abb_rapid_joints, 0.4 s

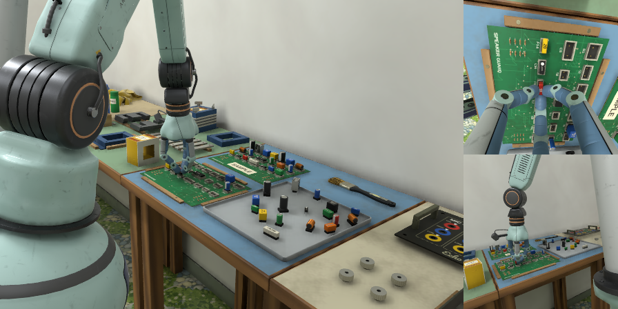R joints -44 27 120 -21 22 78, 294 307 31, 8 6 -100, 96 -26 6, 3, tips 0 -10 146, 8 6 147, -7 4 146. Torso joints 222. Base. Camera -108 -641 411, 48 82 -31, 87 -49 3
MoveAbsJ [-43.8,26.6,120.2,-21.1,21.7,77.5], vmax, fine, tool0;
g_MoveTo 3.1;
Set_thumb [0.0,-10.4,146.5];
Set_index [8.3,5.8,146.8];
Set_middle [-6.9,4.3,145.7];
Set_torso [222.0];
Set_base [0.0,0.0,0.0];

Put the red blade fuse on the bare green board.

MoveAbsJ [-43.7,27.3,120.1,-21.9,21.1,78.3], vmax, fine, tool0;
g_MoveTo 0.0;
Set_thumb [0.0,-7.2,145.0];
Set_index [3.8,1.2,144.2];
Set_middle [-4.4,3.4,144.3];
